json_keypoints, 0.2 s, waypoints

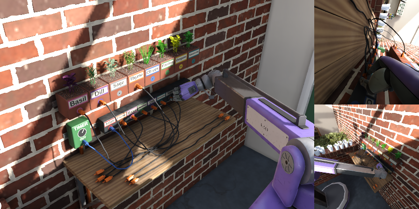R 810 -347 89, 86 12 -50, -14 99 0, 0, tips 22 44 120, 15 65 123, 7 32 70, -8 29 64, -17 31 57. Base. Camera -41 696 878, 58 -62 -53, -73 -68 0
{"arm": {"points": [707.6, -361.6, 149.0, 811.6, -356.6, 88.6, 808.8, -336.8, 88.7], "thumb": [22.2, 43.5, 120.3], "index": [15.2, 64.9, 122.6], "middle": [7.2, 32.3, 69.7], "ring": [-7.6, 28.9, 63.9], "little": [-17.0, 31.3, 56.5]}, "base": [0.0, 0.0, 0.000]}

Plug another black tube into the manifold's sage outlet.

{"arm": {"points": [709.8, -359.8, 147.3, 814.0, -354.7, 87.1, 811.1, -334.6, 87.2], "thumb": [22.2, 45.5, 118.9], "index": [15.2, 67.0, 122.6], "middle": [7.1, 32.3, 69.6], "little": [-17.5, 31.3, 57.0]}, "base": [-0.1, 0.0, 0.000]}
